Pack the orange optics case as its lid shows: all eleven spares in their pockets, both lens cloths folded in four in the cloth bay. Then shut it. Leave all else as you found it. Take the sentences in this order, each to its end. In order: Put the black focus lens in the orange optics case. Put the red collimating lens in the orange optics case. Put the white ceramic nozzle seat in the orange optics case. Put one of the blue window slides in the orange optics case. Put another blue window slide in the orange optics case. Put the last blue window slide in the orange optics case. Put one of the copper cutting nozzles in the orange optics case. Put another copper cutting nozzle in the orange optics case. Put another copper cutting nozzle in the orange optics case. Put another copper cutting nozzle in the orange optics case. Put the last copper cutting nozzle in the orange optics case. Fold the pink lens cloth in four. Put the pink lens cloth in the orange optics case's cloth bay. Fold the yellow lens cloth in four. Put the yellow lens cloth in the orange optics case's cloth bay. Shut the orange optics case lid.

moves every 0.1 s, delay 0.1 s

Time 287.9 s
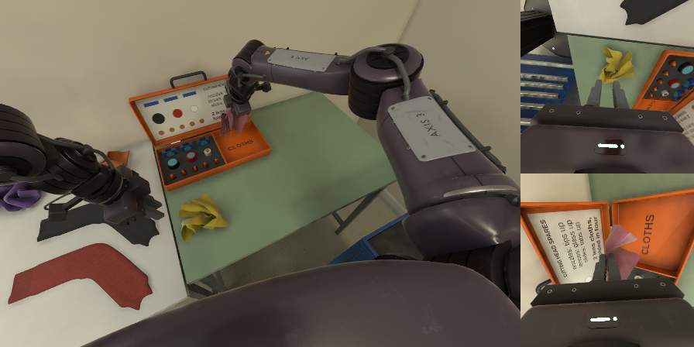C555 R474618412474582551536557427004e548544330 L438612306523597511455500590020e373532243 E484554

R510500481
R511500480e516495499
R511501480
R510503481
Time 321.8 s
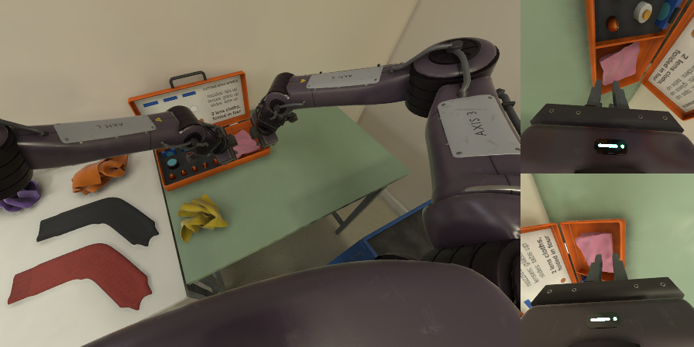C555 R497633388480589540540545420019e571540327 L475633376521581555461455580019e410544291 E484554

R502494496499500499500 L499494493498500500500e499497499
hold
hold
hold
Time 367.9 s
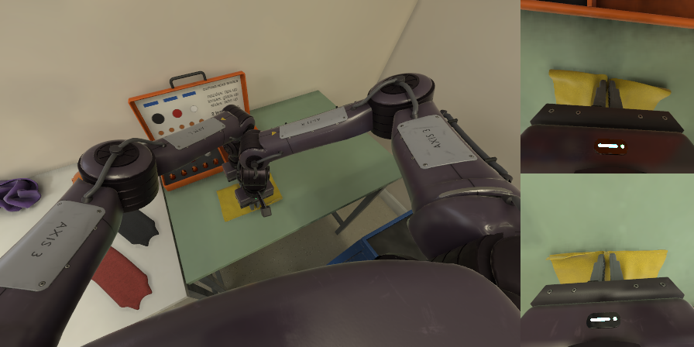C555 R494658332497600505411500455009e561554330 L483658353502600495590500544005e445563298 E484554

R499487499 L499487498
R499486498 L499486497
R500487498 L499486497
R500487499 L499486498e500490501
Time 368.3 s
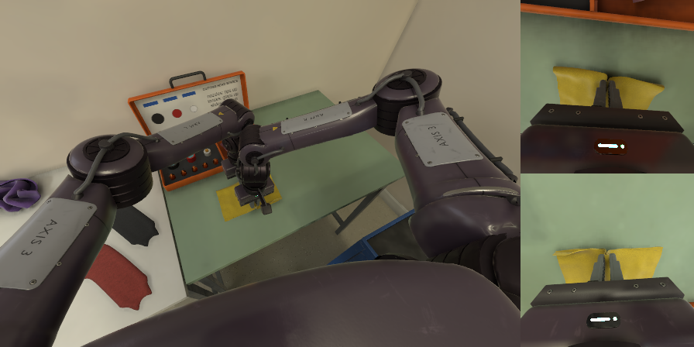C555 R494654332497600505411500455009e562552329 L483654353502600495590500544005e443561298 E484554

R499488500 L499487499e501489501
R499490499 L500490498
R500493498 L500493498
R499496499 L499496498
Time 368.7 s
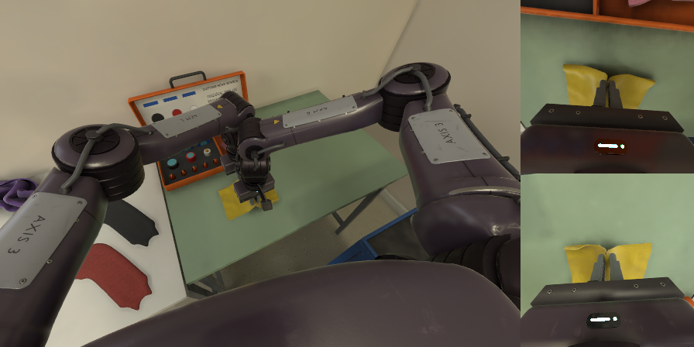C555 R494649332497600505411500455009e563550329 L483649353502600495590500544005e441556299 E484554

hold
hold
hold
R500494499 L500493498
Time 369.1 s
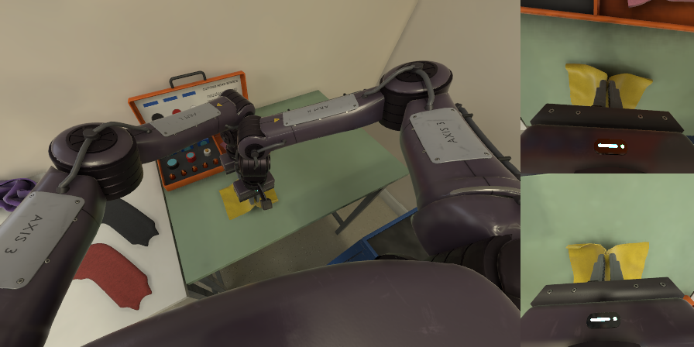C555 R494648332497600505411500455009e563549329 L483648353502600495590500544005e441556299 E484554

R500487499 L500486498e502491502
R500479499501500500500 L499479498499499499500e501482501
R500473498 L499474498e502476501
R500471499501499500500 L499472499499499499500e503475500
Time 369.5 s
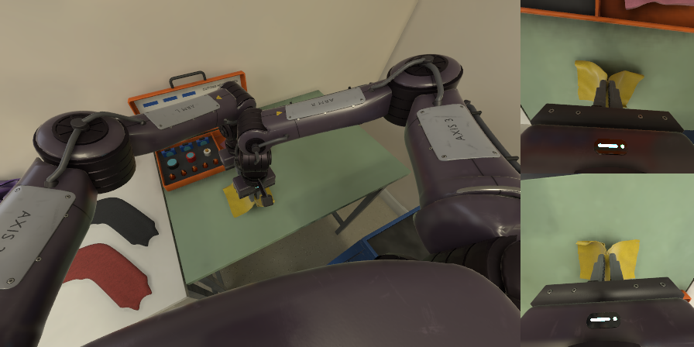C555 R494642332497600505411500455009e564547329 L483641353503600494590500545005e440552299 E484554

R500474499501499500500 L499473499498499499500e506479499
R500476500501499500500e504487498 L499475498e506482498
R500476501e502481497 L499476499499499500500e504482498
R500479500501499500500e500477496 L499479499499498500500e505483498
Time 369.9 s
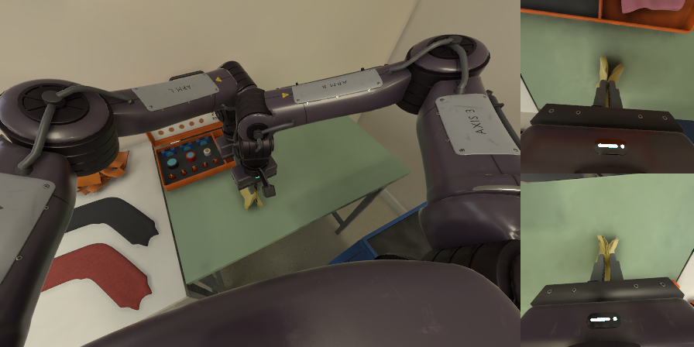C555 R494630333496600507411500454009e566540328 L483629354504600492589500545005e441541299 E484554

R500482499501498500500e500478496 L499482499499498499500e507486498
R500484500e500482496 L499485499499498499500e506490498
R500487502500497500500e501486496 L498487499499497499500e505493499
R501488504500494500500e503490497 L498488500499495499500e504494499
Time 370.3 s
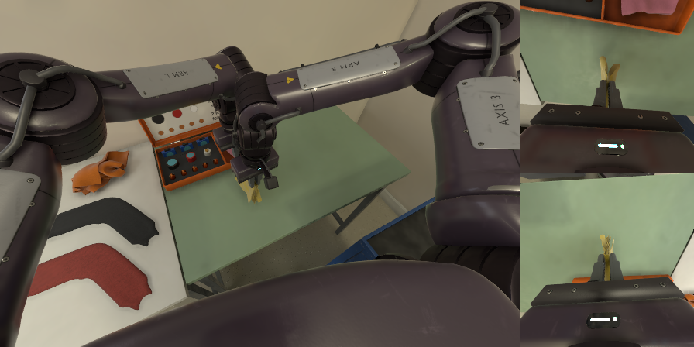C555 R494622333496600508412500452009e566530326 L483622354505599491588500548005e442533298 E484554

R502488506501492500500 L496489502499492499500e503495499
R503489508501490500500 L495489503500489500500
R504490509501488500500 L495489503500488500500
R504490511501486500500 L495490503500486499500e498497499
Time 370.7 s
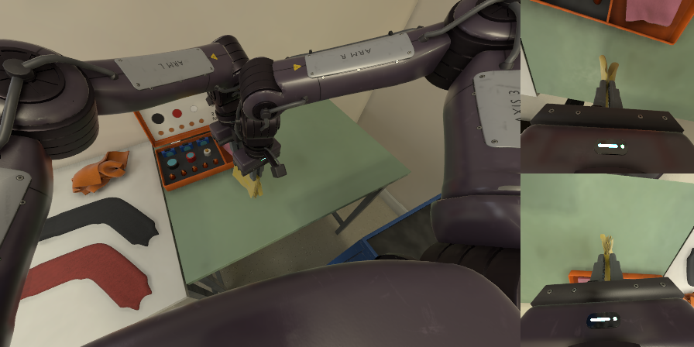C555 R496618337495600508420500440009e569527325 L482617356507599491580500560005e442531297 E484554

R504491513501484500500 L495492503500484499500e497497499
R504492514501484500500 L495492504500483499500
R504493515501483499500 L495492504500483499500
R503494516501483499500 L495494504501483499500
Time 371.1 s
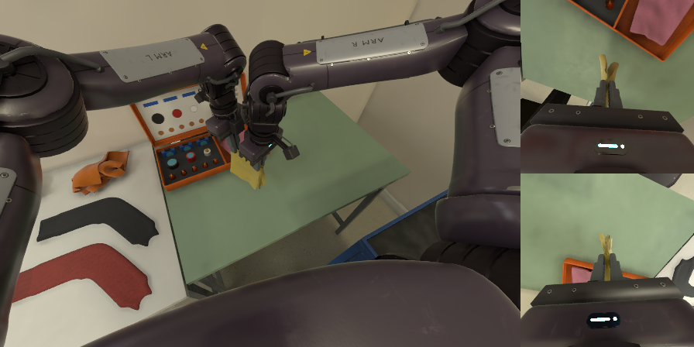C555 R498614343493599507437501423009e572525323 L480614358511599493563499578005e439529296 E484554

R502494516502483499500 L495495504501483499500e495498499
R502495516502484500500 L495496504501484499500
R502496516501485500500e496495499 L496495505501485499500
R502497516501486499500 L497497504501486499500
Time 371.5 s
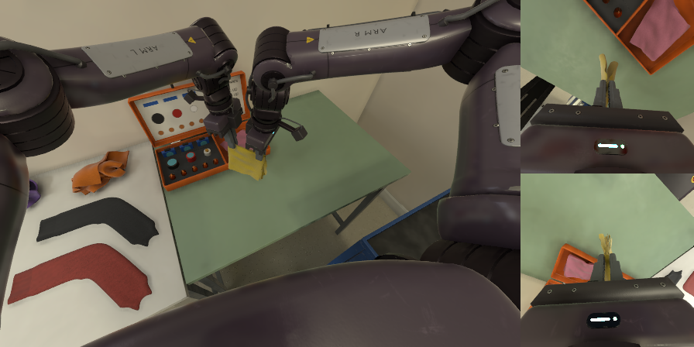C555 R499612352491599507461503408009e572523322 L478611361514599497539497592005e435529296 E484554

R500497516502486499500 L497498505502486499500
R499498516503485499500 L497499505502485499500
R500498517504485499500 L497498505503485499500
R500498518504485499500e494503503 L497498505504485499500
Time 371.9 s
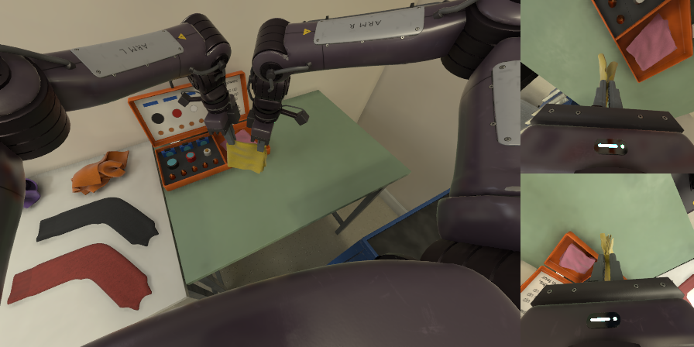C555 R499611359491599508480506402009e571522322 L477611364515599503520494598005e433530296 E484554

R499498519504485499500 L497498506504485499500
R498498519505485500500 L498498508505485499500
R497498520506485500500 L498499509505485500500
R497498521506486500500 L498499508505485500500
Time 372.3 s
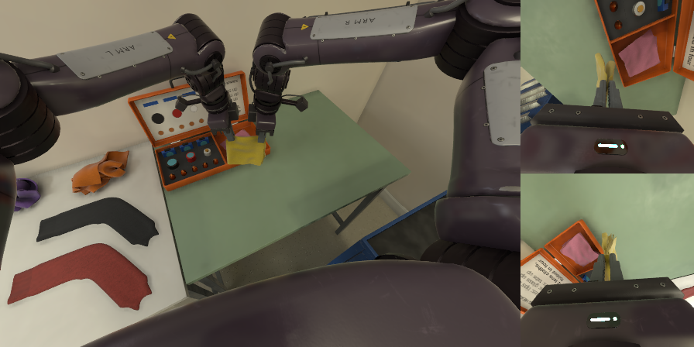C555 R499611368489599512503513401009e569522323 L476610368514598513497487599005e428531295 E484554

R497498521506487500500 L498498509506486500500
R496498521506488501500 L497498511507488501500
R495499521507489501500 L496499512507489501500
R494499521507490501500 L496499513507491501500
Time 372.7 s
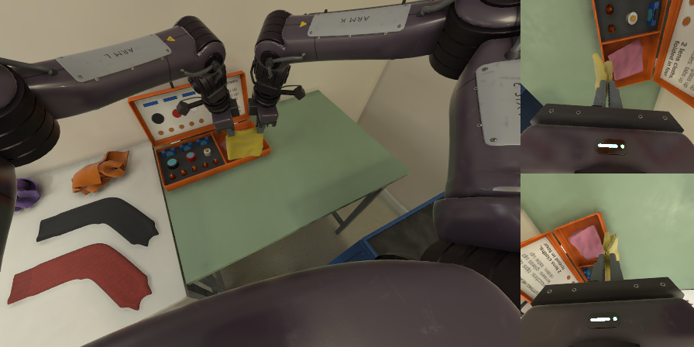C555 R498610378486597519523521405009e567522323 L476610373509597524477478595005e427532295 E484554

R493499521507492501500 L495499515507492501500
R492500523509493502500e492503503 L494500518508493502500
R491501525511494503500e493504503 L493501521510494503500
R490500528512495503500 L492501523512494503500
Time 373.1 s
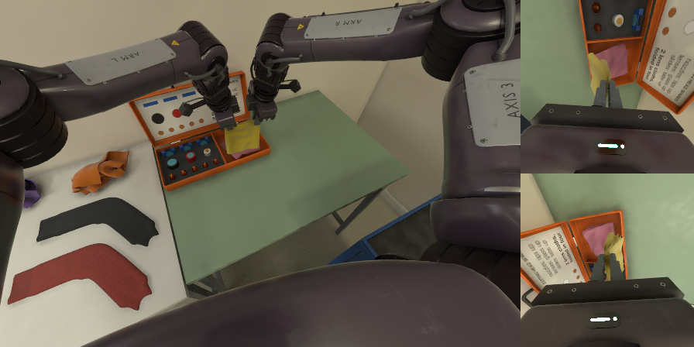C555 R495611389481594528534533412009e565523324 L474610381504593536467467588005e428534296 E484554

R490501529512495504500 L490502524513495504500
R489502529512496504500 L489503525512496504500
R489503528512497504500 L489503525512497504500
R489503524511498504500 L490503522510498504500
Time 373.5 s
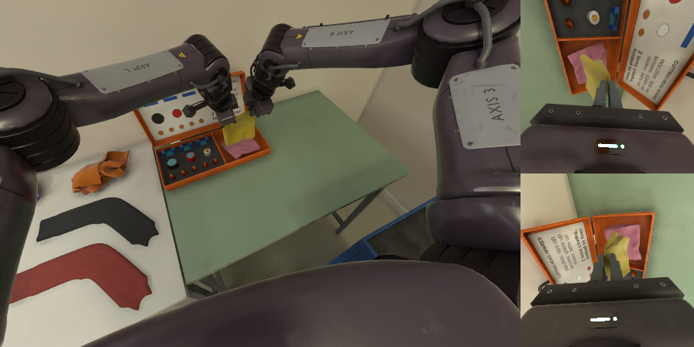C555 R489612404473585544537552423009e563528326 L469612394494584554463448577005e431537297 E484554

R490503520509499504500 L490503520509499503500
R491504518507500504500 L491503518508500502500
R491505517506500504500 L491505516507501503500
R491506516506500503500 L492506515506501503500
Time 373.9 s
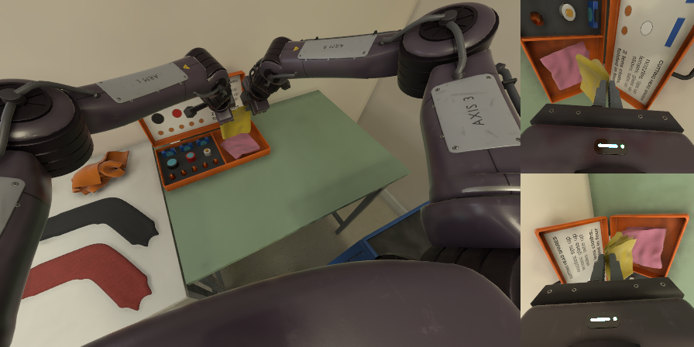C555 R486614412468579552535561429009e561532327 L465614403491578562465439571004e432540297 E484554

R492507514506500502500 L492507514506500502500
R493507513505500502500 L492508513505500501500
R494507512504500502500 L493507512504500501500
R495506508503500502500 L495506508503500501500
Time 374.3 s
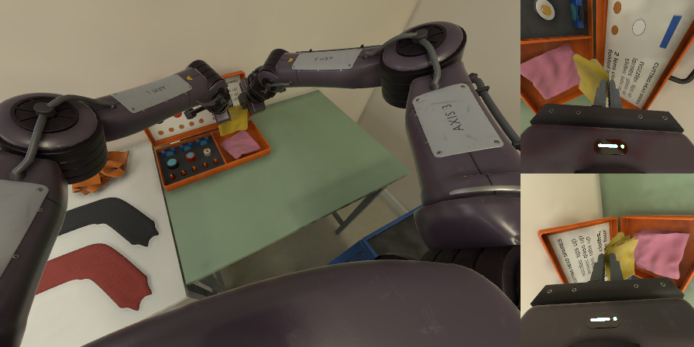C555 R483618419465573558533568434009e558537329 L462618410489572568467433566004e435545298 E484554

R496504504 L496504504
R498501501 L498501500501500500500
L499499498
hold
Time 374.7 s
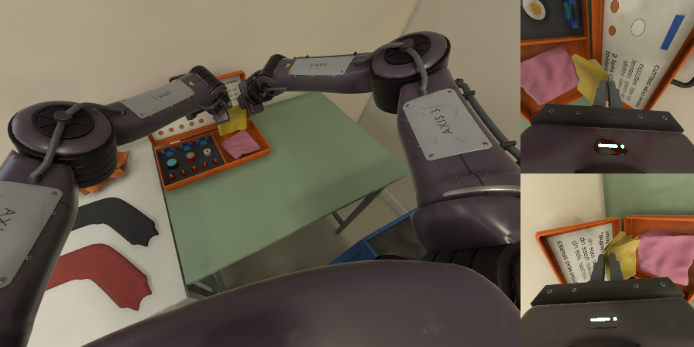C555 R481620421464572560532570436009e556540329 L461619412488571570468431565004e437548298 E484554

hold
hold
hold
R500499498
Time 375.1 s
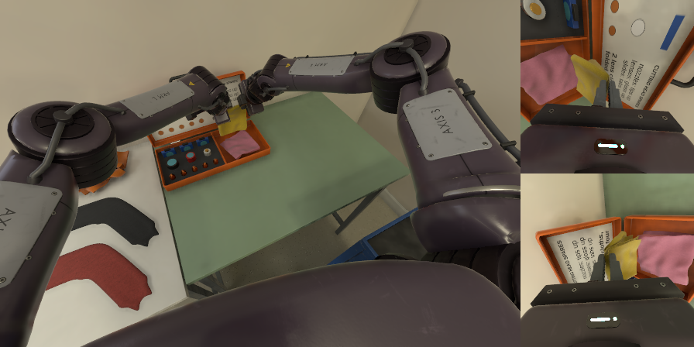C555 R481620421464572560532570436009e556540329 L461619412488571570468431565004e437548298 E484554

hold
hold
hold
R500499498
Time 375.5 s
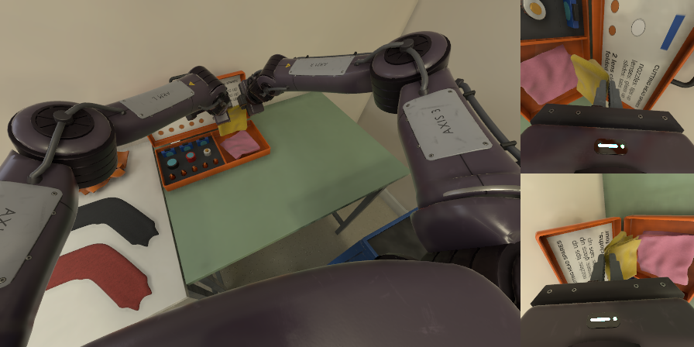C555 R481620421464572560532569436009e556540329 L461619412488571570468431565004e437548298 E484554

hold
hold
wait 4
R499501500 L498501500501500500500
R498503503501500500500 L498503502
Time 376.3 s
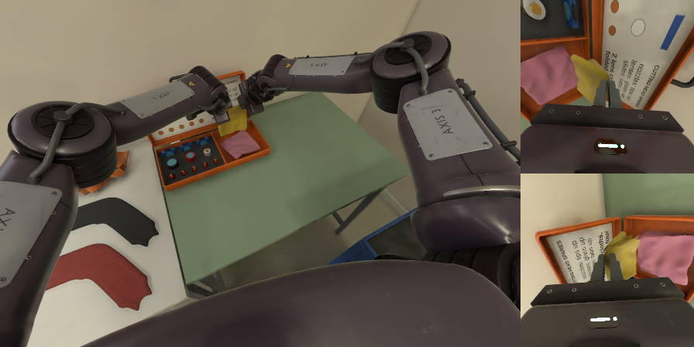C555 R482620421464572560532570436009e556540329 L461619412488571570468431565004e437548299 E484554

R498506504 L497507503501500501500
R498509504501500501500 L497509503
R499510502 L499510501
R501511499 L500511498
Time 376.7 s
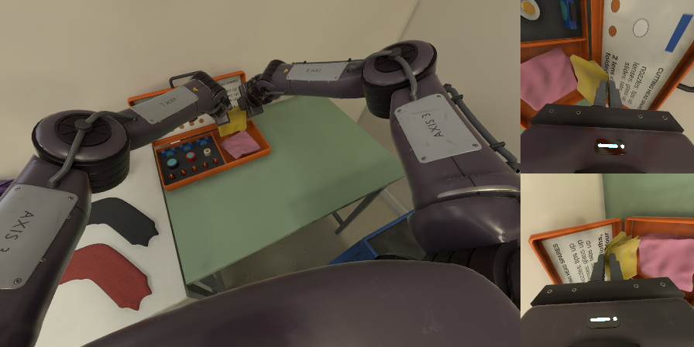C555 R481623424464571560531570436009e554543329 L461623415488570571469430564004e440551299 E484554

R502511496500500499500 L501511495
R502511494 L502511493500500499500
R503512492499500499500 L502512491499500499500
R504513491498500499500e501513501 L502513490498500499500
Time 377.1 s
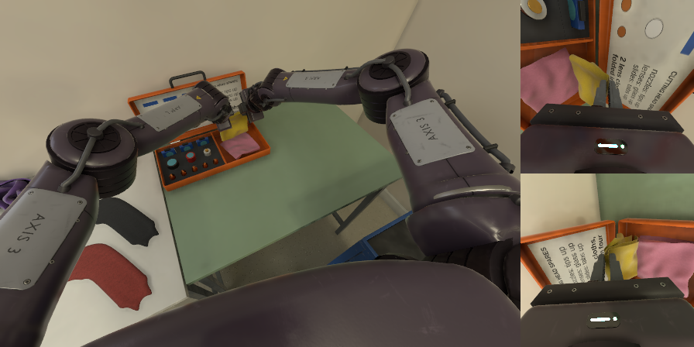C555 R482629422464571560532570436009e554546330 L461629413488570570468430564004e441554299 E484554

R505513489498500499500e504514500 L504513487498500499500
R506514486498500499500 L506513485498500499500
R506512485498500499500 L505513484498500499500
R506512485497500499500 L505512484498500499500
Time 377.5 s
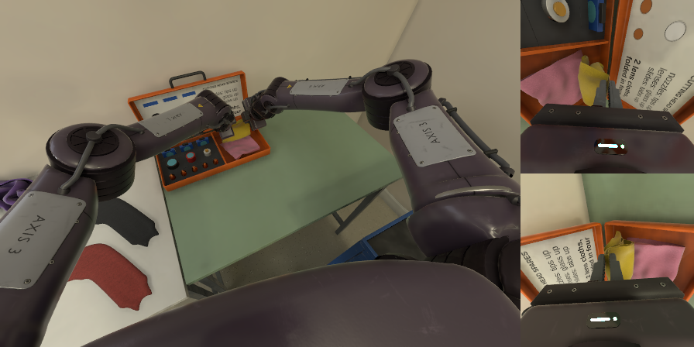C555 R484635418465574558533567434009e557550330 L464635409489573568467433567004e439556298 E484554

R505512485497500498500 L505511485497500498500
R505511486497500498500 L505511486497500498500
R506511486497500498500 L505511486497500498500
R506511486497500499500 L506511485497500499500
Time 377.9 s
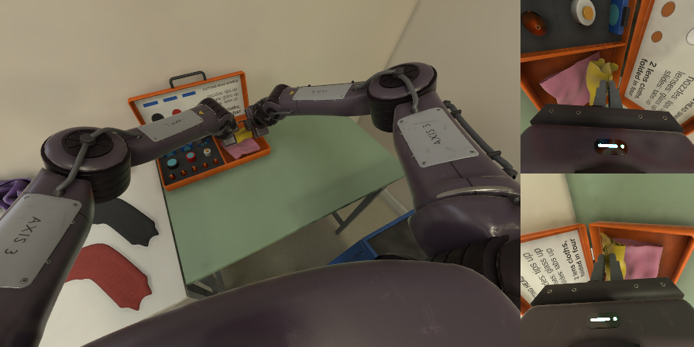C555 R487641412467577554535563431009e560551329 L466641403491576565466437569004e437557298 E484554

R506509486497501499500 L506510485497500499500
R506508486497500499500 L506509485497500498500
R506508486498500498500 L505507486
R506508486498500498500 L504507486499500499500
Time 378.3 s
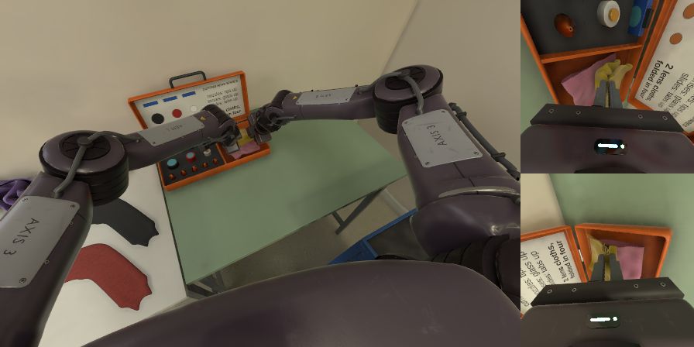C555 R490646406468580551536560428009e562551329 L469646397493579561464441572004e435559298 E484554

R505506487 L504506486498500499500
R505505487499500500500 L505505487
R504504489499500500500 L504504489
R503502493 L502502492
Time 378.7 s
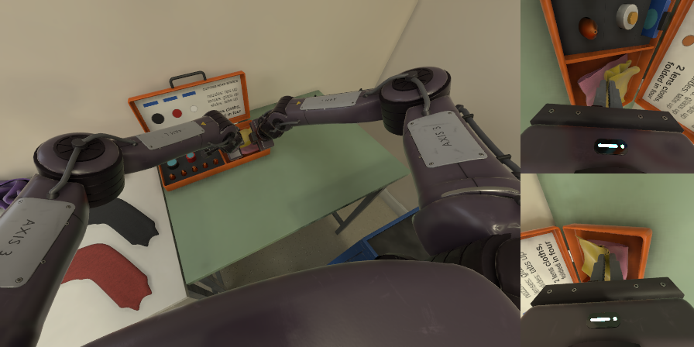C555 R492649401470581549536558427009e565552329 L472649392493580560464442573004e433560297 E484554

hold
R500499498
L500499498
hold
hold
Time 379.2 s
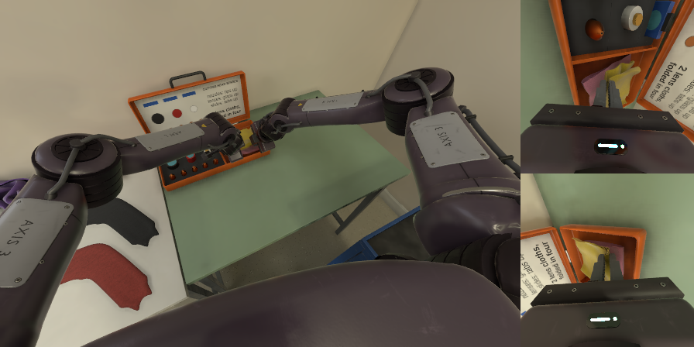C555 R493649400470582549536558427009e567552328 L472649391493580560464442573004e432560297 E484554

hold
R500498496499500499500 L500499496499500499500
R501498493498500499500 L501499493498500499500
R502498492498500499500 L502498492498500499500
R503499493498500499500e496497501 L502498492498500499500
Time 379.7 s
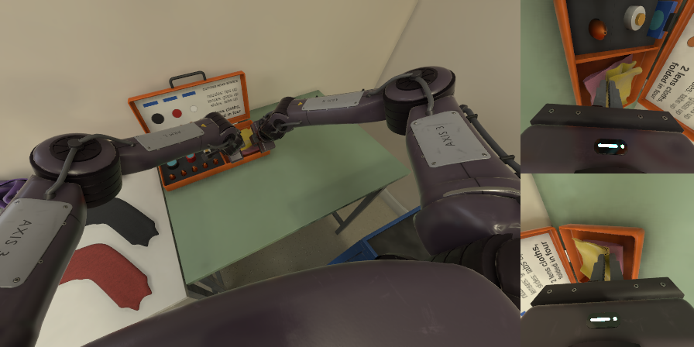C555 R493649399470583548537556426009e567551328 L473649390494581559463444574004e432560297 E484554

R501499495
hold
hold
R500499499
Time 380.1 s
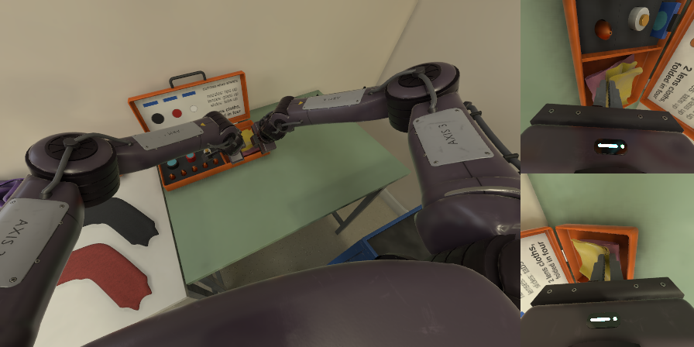C555 R494649397471584546537555425009e567550328 L473649388495582557463445575004e431559297 E484554

R500499499500500500511 L500499498500500500516
hold
hold
hold
hold
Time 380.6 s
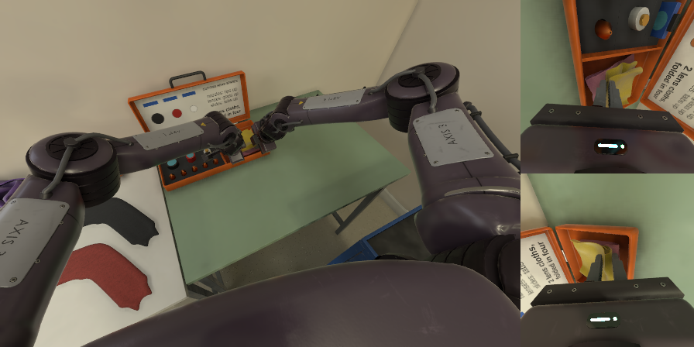C555 R494649397471584546537555425020e567550328 L473649388495582557463445575009e431559297 E484554

hold
hold
hold
R500497498 L499497498
R501496497 L499496497
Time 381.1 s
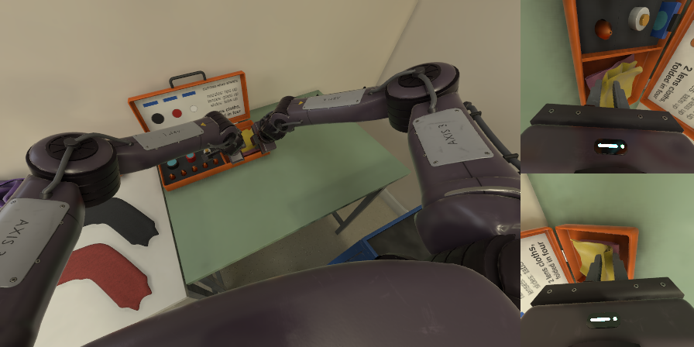C555 R494649397471584546537554425020e567550328 L473649388495582557463445575020e431559297 E484554

R501493495500500499500 L500494495499500499500
R502491494499500499500 L500491493
R503489494 L500489492
R503489493 L501489491
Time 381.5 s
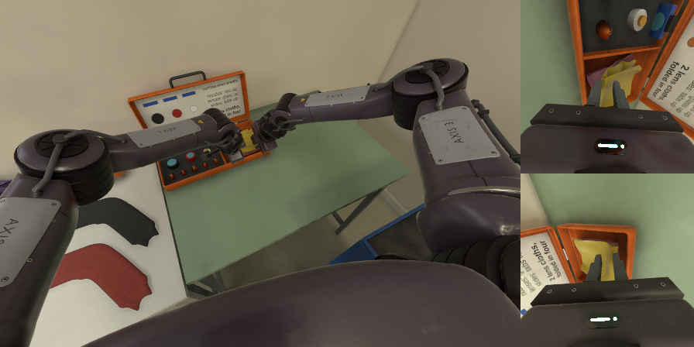C555 R495646396472584546537554424020e568548328 L474646386495583556462447576020e429558297 E484554

R504488492499500499500 L500487490498500499500
R505486492498501497500 L499486489497501498500
R505483492497501497500 L499484487497501497500
R506483491497500497500 L497483484498500497500
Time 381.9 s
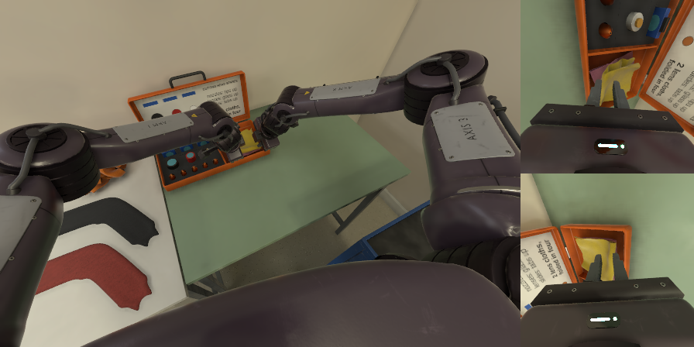C555 R497641393474586544538551423020e571545327 L474641382498584554462449578020e425554297 E484554

R508481491497501497500 L497481482498501497500
R510480490497501497500 L497480481497501497500e485487496
R511478490497500497500 L497478480497501497500
R511478490498501497500 L496479479497501497500
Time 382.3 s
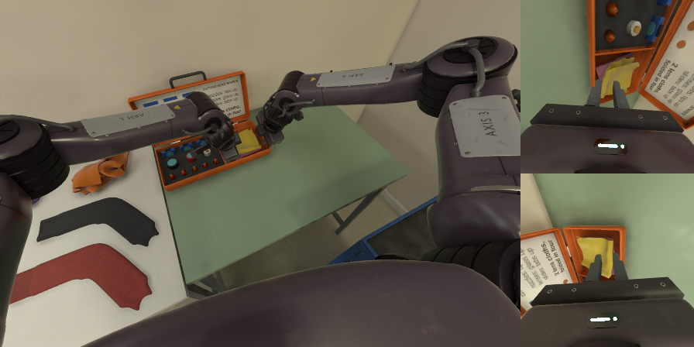C555 R501633389478589540540546420020e574540326 L473632375502586551461454580020e418549294 E484554

R508482491498501497500 L496482483
R505487494 L497487487498500499500
R503493497 L498493493
Re496498501
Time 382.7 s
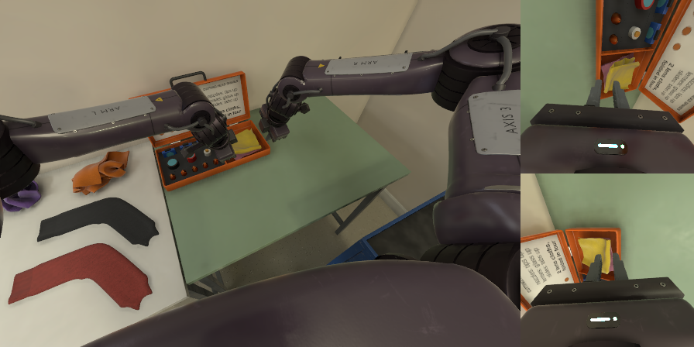C555 R504626387481590538540543419020e578536324 L472625369505588548460458581020e411545292 E484554

R500499499 L500500499
hold
hold
hold
R502499498 L497494500502500500500
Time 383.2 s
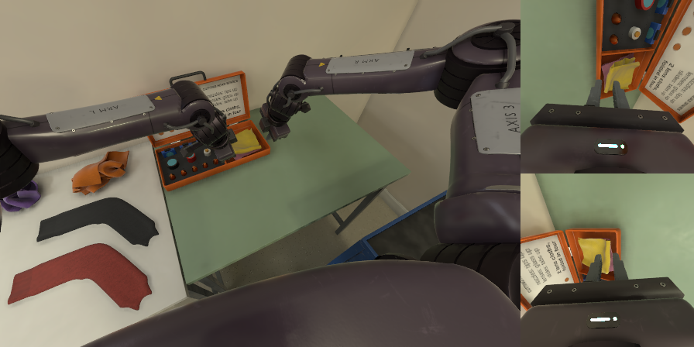C555 R505625387481590538540543419020e578535324 L472625369505588548460458581020e411545292 E484554

R505499497501500501500 L493488503504500501500
R508500495503500501500 L488482507506500502500
R511500494504500502500 L486477510508501503500
R512500494504500502500 L485475511509501504500e493486494
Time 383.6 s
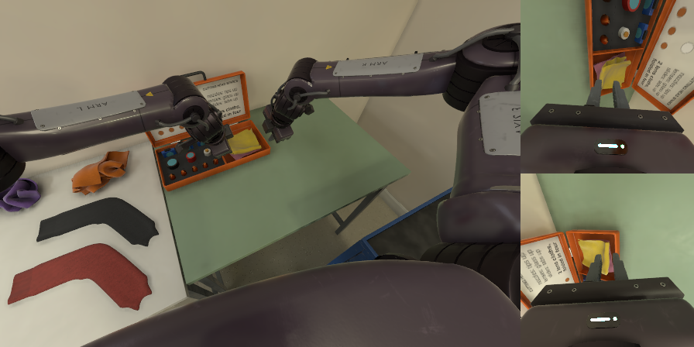C555 R508626385479589541539546421020e583535322 L467618372502583555462450578020e408542290 E484554

R512500495505500502500 L484476512509500504500
R511501495505500502500 L484477514509500504500
R510501495504500502500 L483479514509501504500
R510501494504500502500 L482480515509501504500
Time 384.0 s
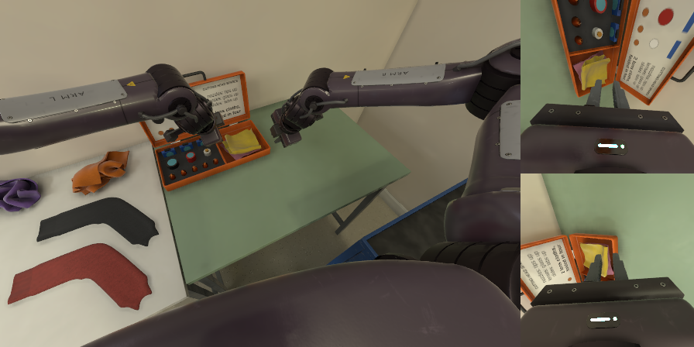C555 R513626384477585547538552424020e589537319 L461609378498576565465439571020e405538288 E484554

R510501494504500502500 L482481516509500503500
R510502494504500502500 L484483516509500503500
R510502494504500502500 L484484517509500504500
R509502494504500502500 L483485518509500504500
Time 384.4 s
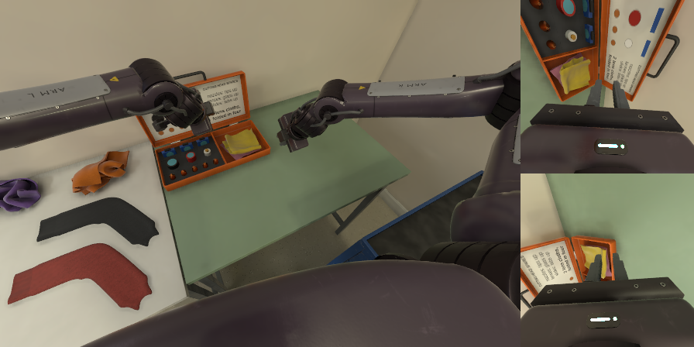C555 R517627382474582552536558427020e596539315 L454602385495567574470428562020e402536286 E484554

R509502495504500502500 L483486519509501504500e498497498
R508502494505500502500e513510490 L483488520509501504500e500497499
R508502494505500502500e513513490 L483489521508501503500
R508503495505500502500e512513490 L484490521507501503500
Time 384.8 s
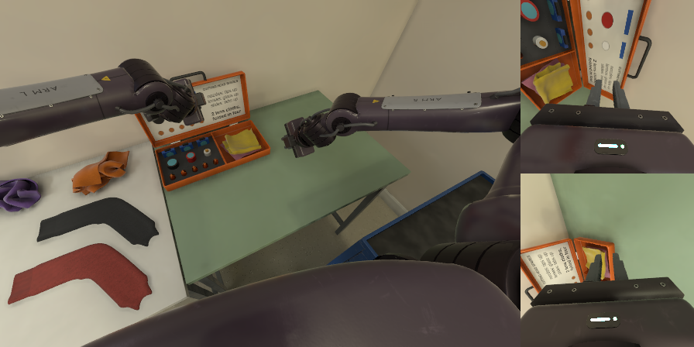C555 R521629380472577557534564431020e603542310 L447596395492556583475419553020e401534284 E484554

R507503495505500503500 L483489523508500503500
R507504494504500503500 L482491524508500503500
R507505494504500502500 L482492525508501503500
R507505495505500502500 L482493526508501503500
